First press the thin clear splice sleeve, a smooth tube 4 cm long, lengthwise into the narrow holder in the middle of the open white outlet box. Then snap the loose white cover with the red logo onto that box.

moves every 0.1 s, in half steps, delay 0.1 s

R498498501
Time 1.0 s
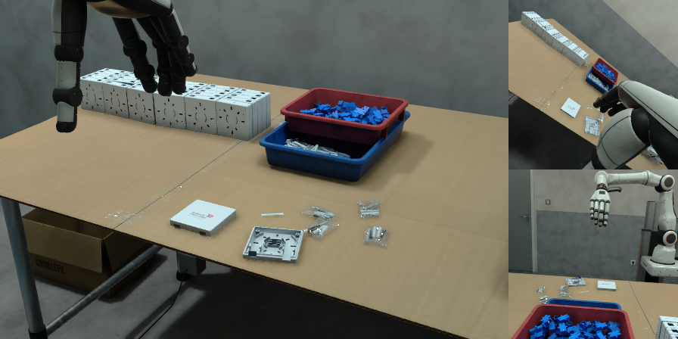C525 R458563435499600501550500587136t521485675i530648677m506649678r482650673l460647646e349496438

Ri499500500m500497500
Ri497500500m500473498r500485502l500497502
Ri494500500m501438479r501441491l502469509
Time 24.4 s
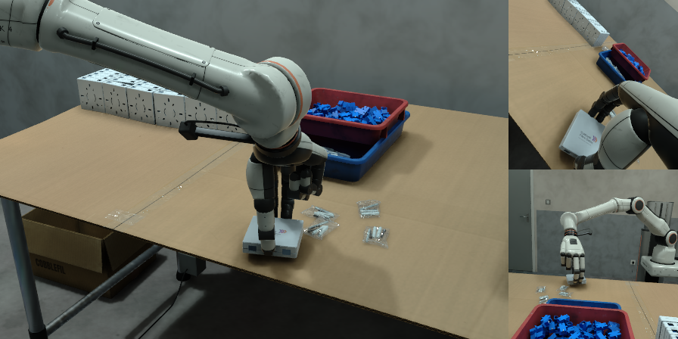C525 R509628464500600500520500598080t521513677i533614678m509614678r486561580l469559572e408535438

R497512499
R497508499t501523498i499489499m500489498
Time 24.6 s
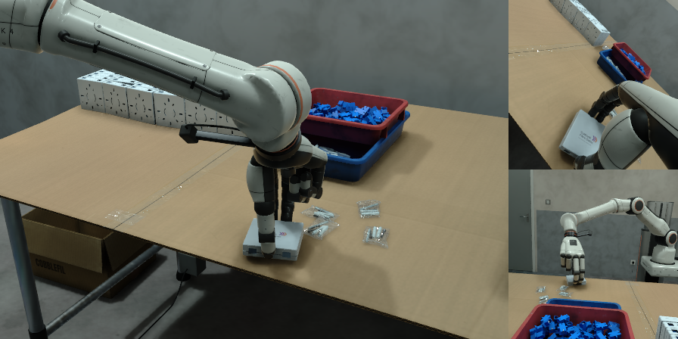C525 R509629464500600500520500598080t521513677i533614678m509614678r486561580l469559572e408535438

R497504499t500508500i500496500m500496500
Rt500499500i500501500m500501500
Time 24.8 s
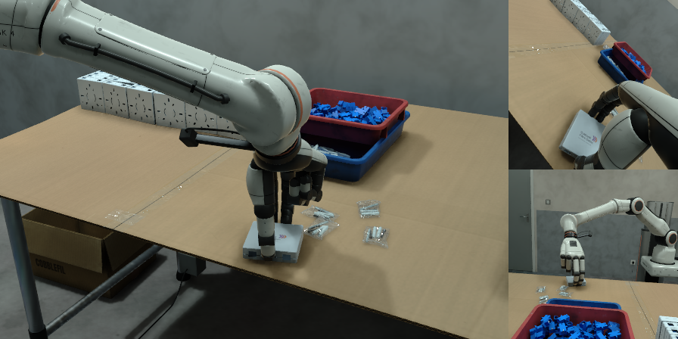C525 R509630464500600500520500598080t521513676i533614678m509614678r486561580l469559572e408536438

Rt500499500i500501500m500501500
Rt500499500i500502500m500502500
Rt500498500i500502500m500502500
Rt500495500i500507500m500507500r500499502l500499502
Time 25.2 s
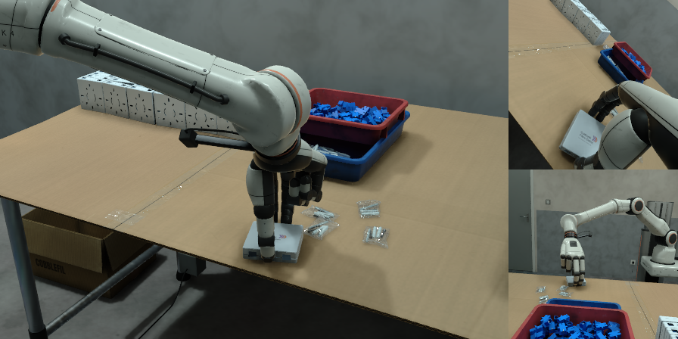C525 R509630464500600500520500598085t521510677i533616678m509617678r486561580l469559572e408536438

Rt500492500i500511500m500511500r500500505
Rt500496500r500499506l501498507
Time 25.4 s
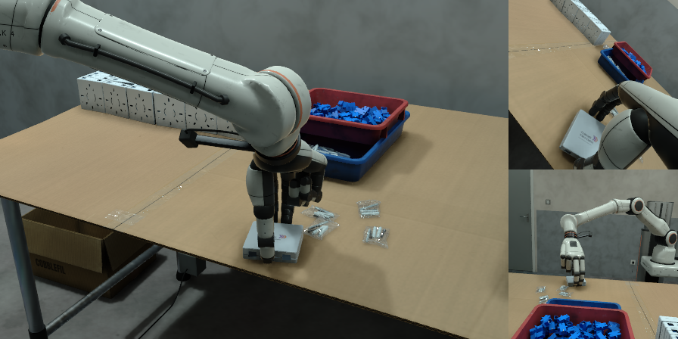C525 R509630464500600500520500598093t521507677i533621678m509621678r486560581l468558573e408536438

Rr500495506l501499504
Rt500499500i500503500m500504500r500496506l502497505
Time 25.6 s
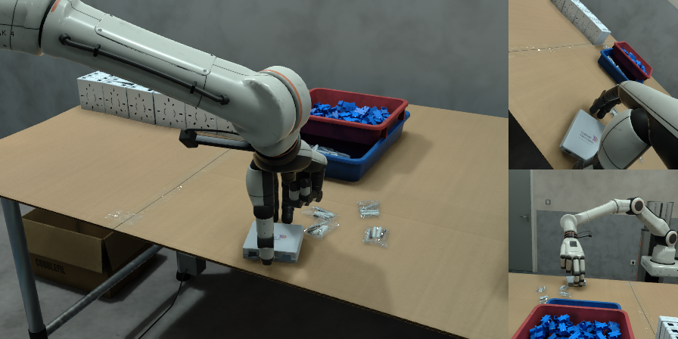C525 R509630464500600500520500598102t521504677i533627678m509627678r486560585l469557577e408536438

R498490501t500494500i500507500m500507500r500499507l501498504
R498480501l501498504
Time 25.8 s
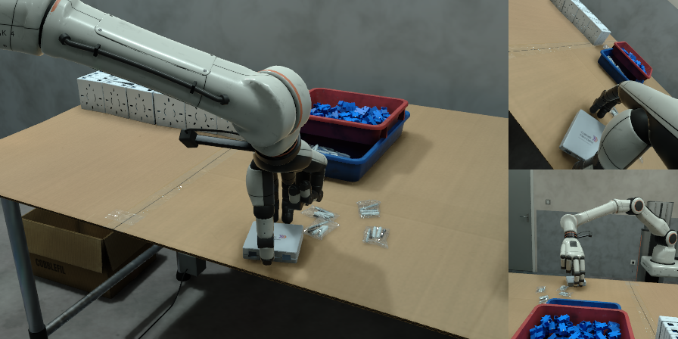C525 R509630464500600500520500598105t521503677i533629678m509630678r486556589l470555580e408536438

R497464499r500500503
R493452499r500500501l500500502
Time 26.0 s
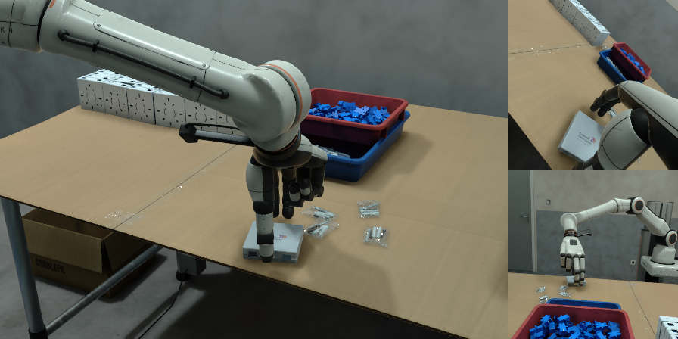C525 R509628464500600500520500598114t521498677i533634678m509634678r486557593l470554582e408535438

R485440497
R476434497l500501501
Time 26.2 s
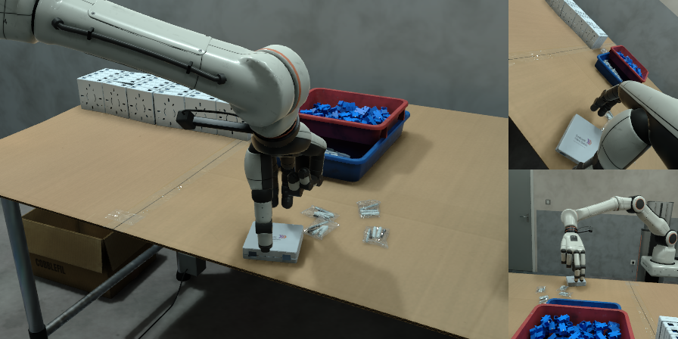C525 R508622464500600500520500598115t521498677i533634678m509634678r486557594l470554583e406533438

R470434495
R466440495
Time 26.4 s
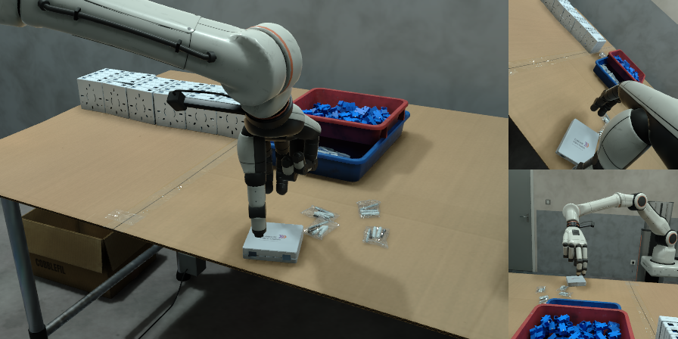C525 R505615463501600500520500598115t521498677i533634678m509634678r486557594l470555584e403529438

R469454496
R478470496
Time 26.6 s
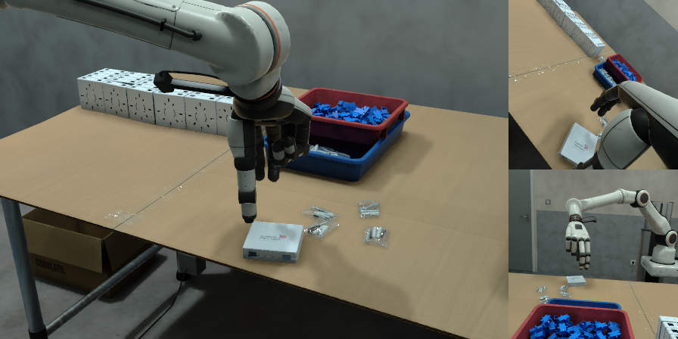C525 R502609462501600500520500598115t521498677i533634678m509634678r486557594l470555584e399524438

R487486497
hold
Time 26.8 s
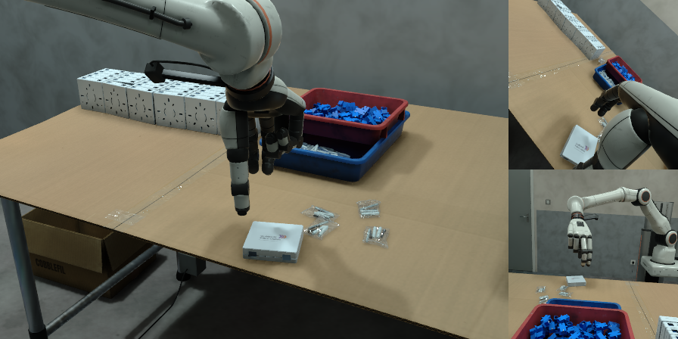C525 R500606462501600500520500598115t521498677i533634678m509634678r486557594l470555584e397521438

hold
hold
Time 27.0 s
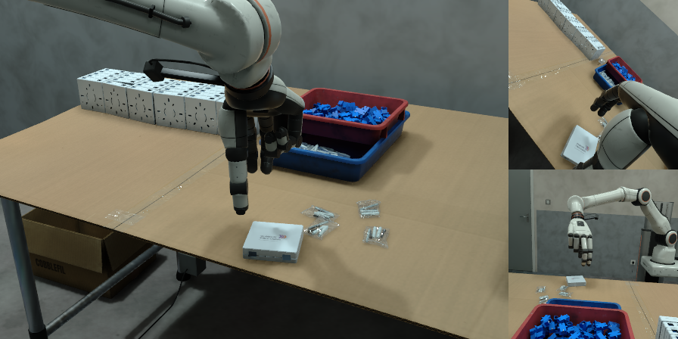C525 R500606462500600500520500598115t521498677i533634678m509634678r486557594l470555584e397521438

hold
hold
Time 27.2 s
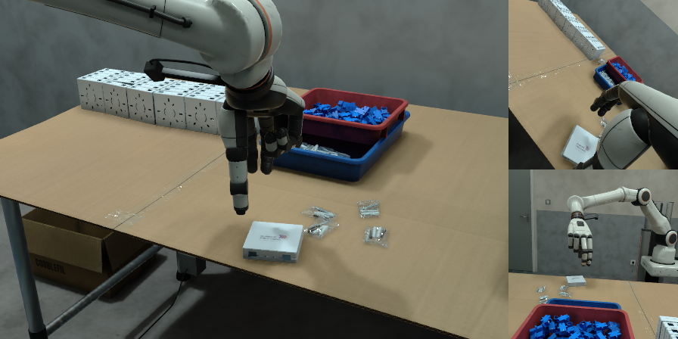C525 R500606462500600500520500598115t521498677i533634678m509634678r486557594l470555584e397521438

hold
hold
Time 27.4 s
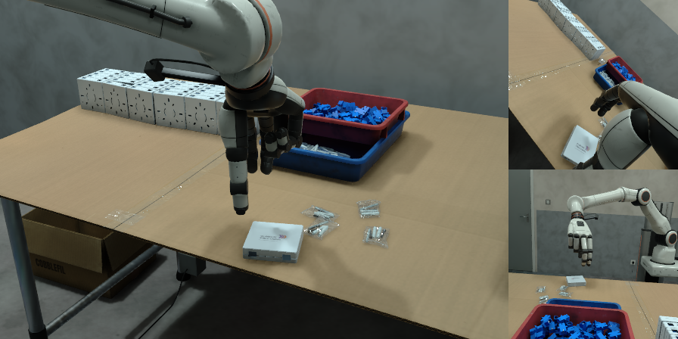C525 R500606462500600500520500598115t521498677i533634678m509634678r486557594l470555584e397521438

hold
hold
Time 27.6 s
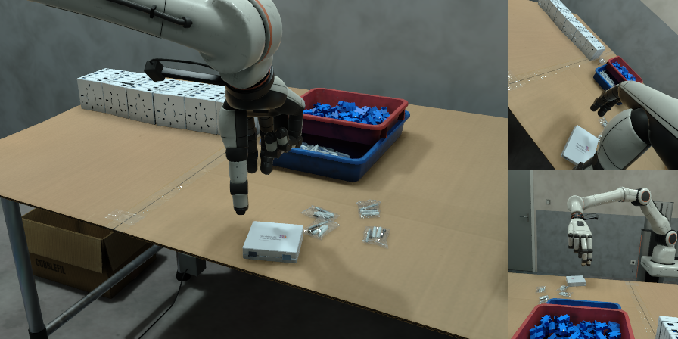C525 R500606462500600500520500598115t521498677i533634678m509634678r486557594l470555584e397521438

hold
hold
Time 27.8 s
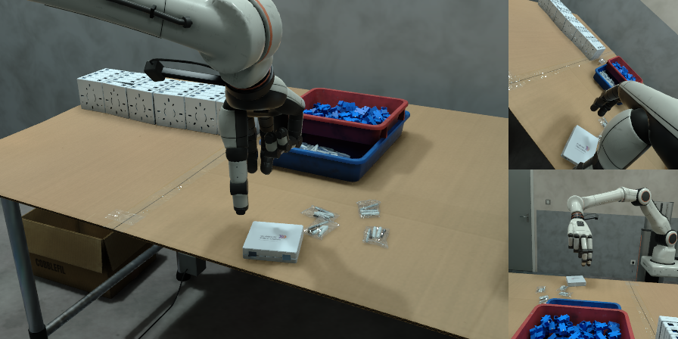C525 R500606462500600500520500598115t521498677i533634678m509634678r486557594l470555584e397521438

done
